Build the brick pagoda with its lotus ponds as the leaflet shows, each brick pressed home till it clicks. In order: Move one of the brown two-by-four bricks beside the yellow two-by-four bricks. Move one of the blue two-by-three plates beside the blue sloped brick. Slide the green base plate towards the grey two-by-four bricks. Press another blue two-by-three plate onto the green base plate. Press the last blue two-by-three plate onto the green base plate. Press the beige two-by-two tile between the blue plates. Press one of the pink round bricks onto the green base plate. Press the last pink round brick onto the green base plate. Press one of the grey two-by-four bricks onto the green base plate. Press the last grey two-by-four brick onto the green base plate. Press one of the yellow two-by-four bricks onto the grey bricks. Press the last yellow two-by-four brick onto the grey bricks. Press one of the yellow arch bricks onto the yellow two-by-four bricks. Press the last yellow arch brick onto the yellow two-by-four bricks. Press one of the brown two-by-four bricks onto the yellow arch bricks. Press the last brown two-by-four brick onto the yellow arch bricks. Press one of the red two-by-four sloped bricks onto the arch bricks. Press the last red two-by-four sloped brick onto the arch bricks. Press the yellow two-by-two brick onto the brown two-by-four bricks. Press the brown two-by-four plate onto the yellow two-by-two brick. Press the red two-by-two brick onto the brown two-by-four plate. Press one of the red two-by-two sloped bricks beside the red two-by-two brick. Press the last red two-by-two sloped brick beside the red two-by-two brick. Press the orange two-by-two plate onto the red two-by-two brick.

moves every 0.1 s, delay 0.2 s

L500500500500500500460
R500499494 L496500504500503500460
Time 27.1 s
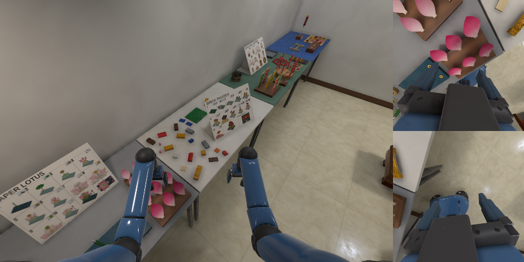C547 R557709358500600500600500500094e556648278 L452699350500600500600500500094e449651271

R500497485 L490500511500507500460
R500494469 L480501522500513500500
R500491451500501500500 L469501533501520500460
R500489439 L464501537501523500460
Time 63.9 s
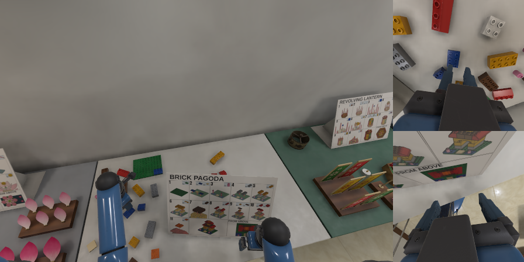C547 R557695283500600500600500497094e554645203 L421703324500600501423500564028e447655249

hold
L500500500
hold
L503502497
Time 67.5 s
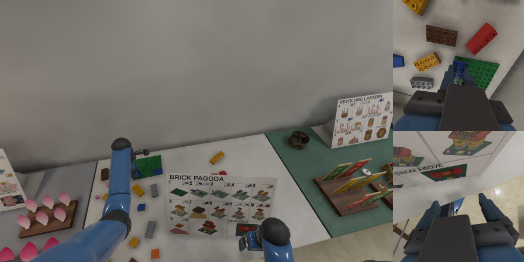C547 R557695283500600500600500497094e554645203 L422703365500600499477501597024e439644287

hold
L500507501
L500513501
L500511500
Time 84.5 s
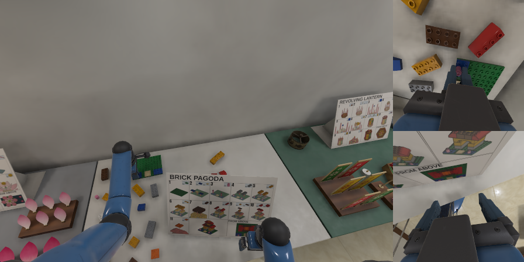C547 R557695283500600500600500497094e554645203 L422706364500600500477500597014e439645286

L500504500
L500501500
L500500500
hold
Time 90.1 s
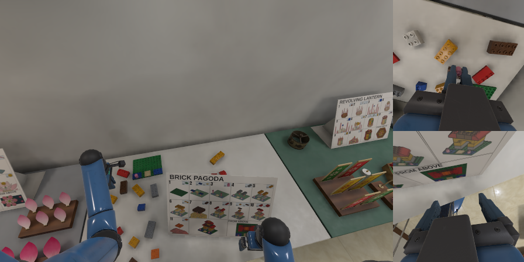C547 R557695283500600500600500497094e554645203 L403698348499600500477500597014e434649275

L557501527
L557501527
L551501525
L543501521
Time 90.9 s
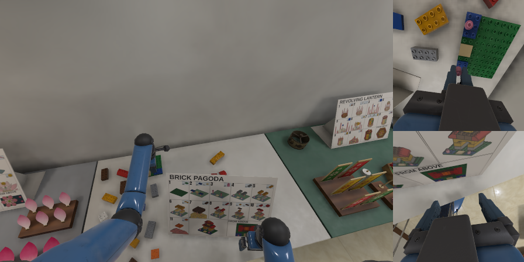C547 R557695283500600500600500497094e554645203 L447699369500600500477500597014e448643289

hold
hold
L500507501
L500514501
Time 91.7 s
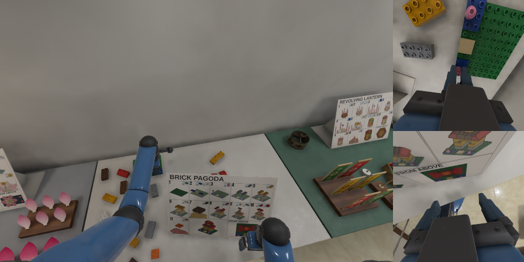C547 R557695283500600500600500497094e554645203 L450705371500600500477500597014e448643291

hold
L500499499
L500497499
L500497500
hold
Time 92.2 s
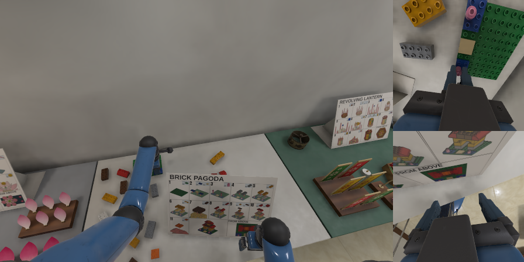C547 R557695283500600500600500497094e554645203 L450705370500600500477500597014e448643291

L500501500
L500503500
L501502500
hold
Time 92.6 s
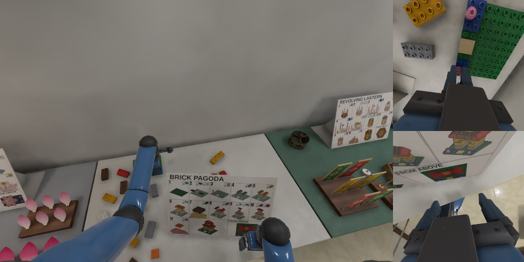C547 R557695283500600500600500497094e554645203 L450705371500600500477500597014e448643291

L499500501
hold
hold
L501500500
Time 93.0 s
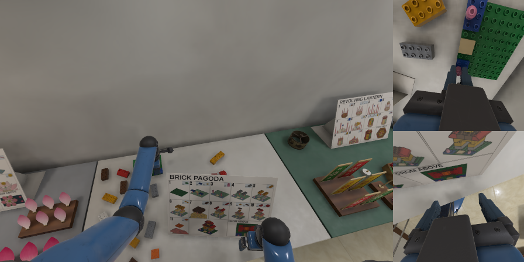C547 R557695283500600500600500497094e554645203 L450705371500600500477500597014e448643291

L501500499
L500500498
L499500500
L500500501
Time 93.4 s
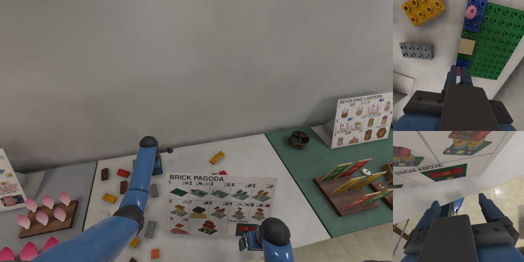C547 R557695283500600500600500497094e554645203 L450705371500600500477500597014e448643291

L500501501
L500501500
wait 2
L500506500
L500510500
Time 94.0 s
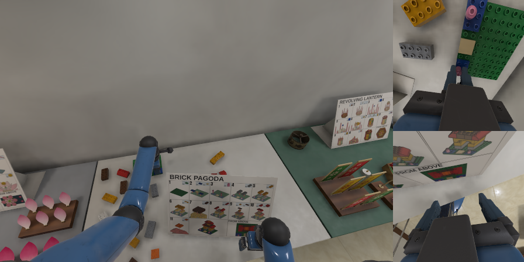C547 R557695283500600500600500497094e554645203 L450705371500600500477500597014e448643291

L500508500
hold
L500504500
L500501499
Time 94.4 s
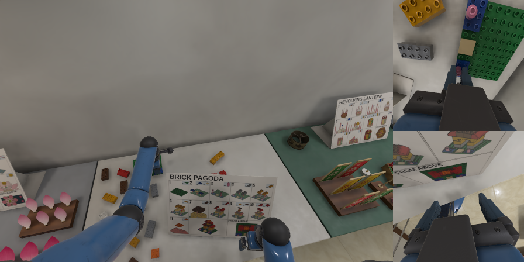C547 R557695283500600501600500497094e554645204 L449706372500600500477500597014e448642292

L500500499
hold
L500500500
hold
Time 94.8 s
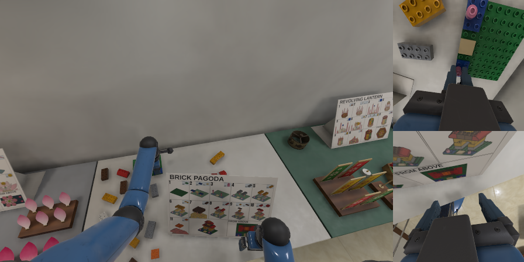C547 R557695283500600500600500497094e554645203 L450706370500600500477500597014e448643290

L500500500500500500540
L500500500500500500540
L500500500500500500540
L500500500500500500540
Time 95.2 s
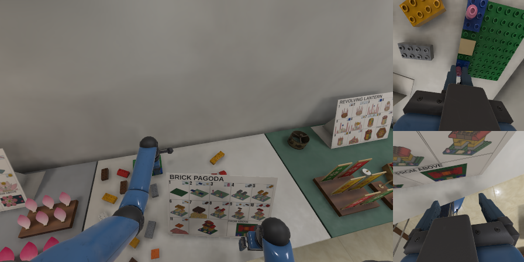C547 R557695283500600500600500497094e554645203 L450706371500600500477500597014e448643291

L500500500500500500538
hold
hold
hold
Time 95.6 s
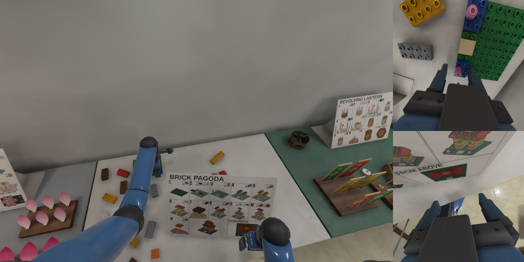C547 R557695283500600500600500497094e554645203 L450706371500600500477500597056e448643291

L500498500
L500491500
L499485498
L495483488500502500500
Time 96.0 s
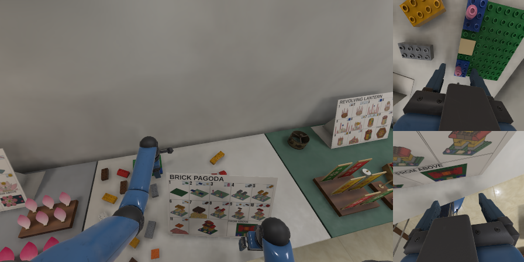C547 R557695283500600500600500497094e554645203 L450705371500600500477500597061e448643291

L490485475500504500500
L484490458499506500500
L479495445499507500500
L481497439500508500500
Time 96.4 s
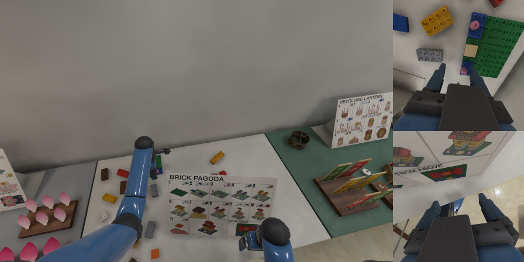C547 R557695283500600500600500497094e554645203 L446698363500600500481500598061e447646285

L487497437500509500500
L498497436499509500500
L508498436499509500500
L518498439499509500500
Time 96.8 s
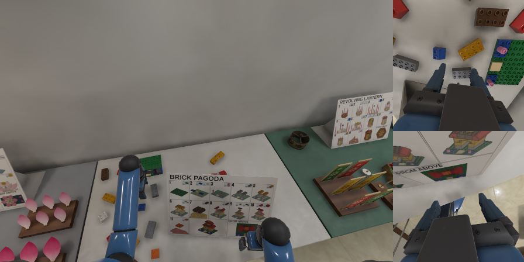C547 R557695283500600500600500497094e554645203 L440697336500600501493499600061e446653261

L524498443499508500500
L522503452499507500500
L517508462500505500500
L511511477500503500500
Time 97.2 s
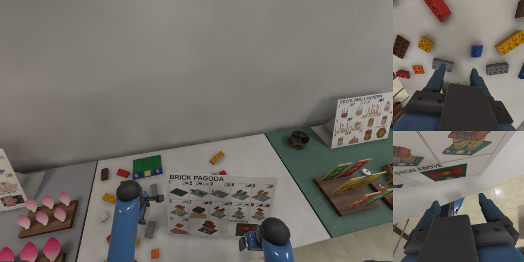C547 R557695283500600500600500497094e554645203 L447696311500600500506500600061e448654235

L505512490
L502508497
hold
L500500500
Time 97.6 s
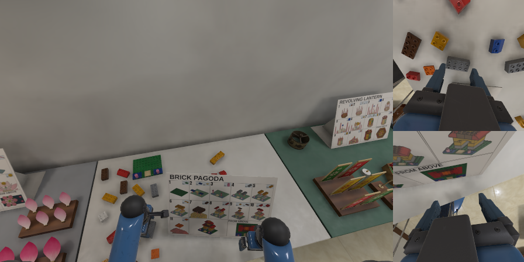C547 R557695283500600500600500497094e554645203 L451700302500600500510500599061e446652223

hold
L500501500
L500507500500501500500
L500513499
L500514499500501500500
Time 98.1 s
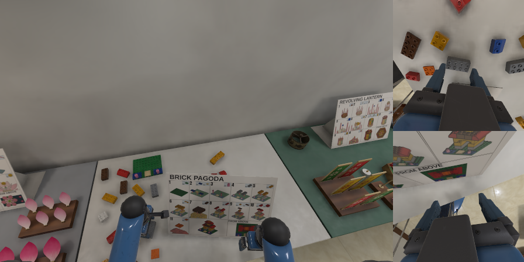C547 R557695283500600500600500497094e554645203 L451701302500600500510500599061e446652223

L500512500
L500507500
hold
hold
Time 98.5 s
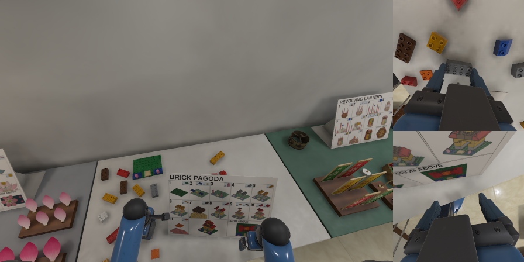C547 R557695283500600500600500497094e554645203 L451707302500600500512500599061e446652222

L500502500500500500460
L500502500500500500460
L500502500500500500460
L500502500500500500460
L500502500500500500490
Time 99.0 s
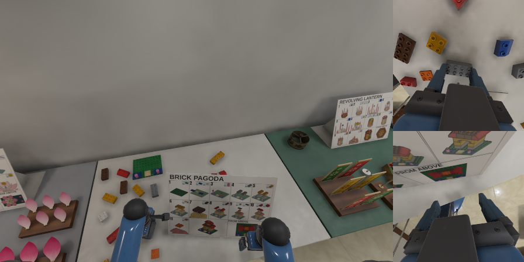C547 R557695283500600500600500497094e554645203 L451707302500600500512500599057e446652222

L500502500500500500490
L499497501500500500490
L499490502
L494483511500499500500
L486480527500497500500
L479485541500494500500
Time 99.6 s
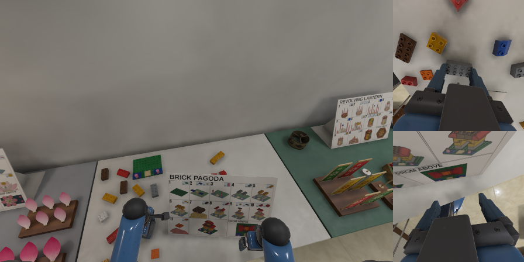C547 R557695283500600500600500497094e554645203 L451705302500600500512500599056e446652222

L474493550500493500500
L473497555500493500500
L476499556500494501500
L481499558500494501500
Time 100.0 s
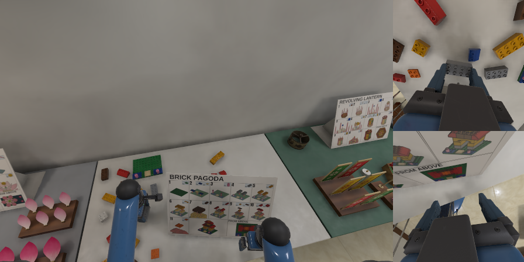C547 R557695283500600500600500497094e554645203 L443699319501600500504500600056e448655240

L486499560501493500500
L494498561501493500500
L502499561501493500500
L508499561501493500500
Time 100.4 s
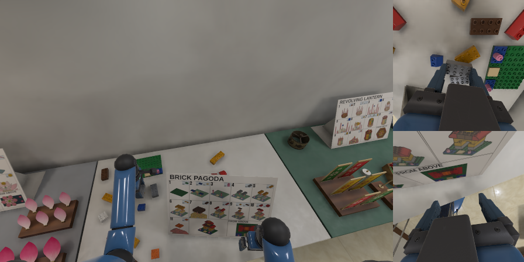C547 R557695283500600500600500497094e554645203 L434698344500600499494501600056e445652267

L511499560501493500500
L511499553501494500500
L510500544501495500500
L508502533501496500500
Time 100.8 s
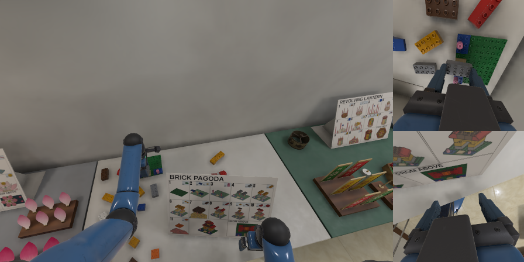C547 R557695283500600500600500497094e554645203 L436698371500600499483501599056e443642292

L505504520
L503505509
hold
hold
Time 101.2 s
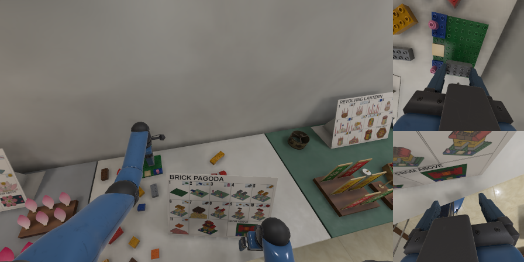C547 R557695283500600500600500497094e554645203 L439699386500600500477501597056e444630307

hold
hold
L501507500
L501513499
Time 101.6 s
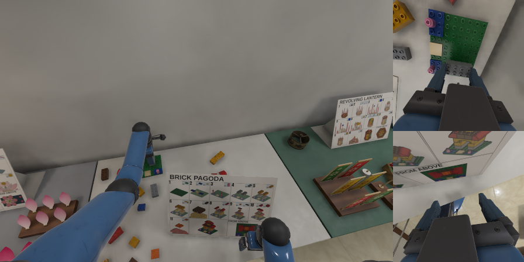C547 R557695283500600500600500497094e554645203 L439700387500600500477500597056e444630308

L501512499
L500509500
L500511500
L500517500
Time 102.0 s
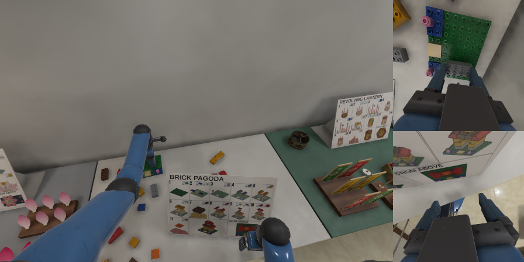C547 R557695283500600500600500497094e554645203 L440704387500600500477500597056e444629308

L500518500
L500514500
L500507499
L500501499
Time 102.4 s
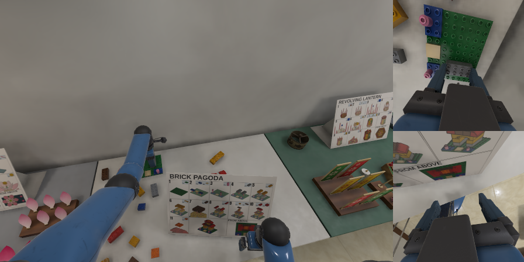C546 R557695284500600501600500497094e553645205 L439705389500600500477500597056e443627313

L500499499
hold
hold
hold
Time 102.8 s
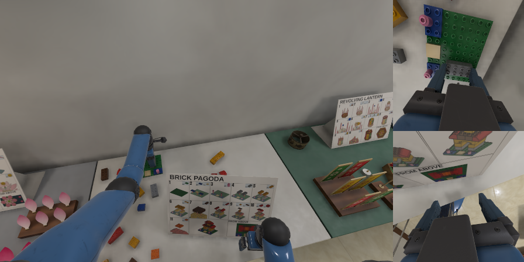C547 R557695282500600500600500497094e554645203 L440705386500600500477500597056e444629308

hold
hold
L500499501
hold
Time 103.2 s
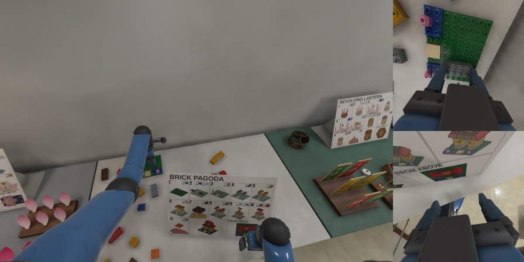C547 R557694283500600500600500497094e554645203 L440705387500600500477500597056e444629309

hold
L500499500500500500510
L500499500500500500504
hold
hold
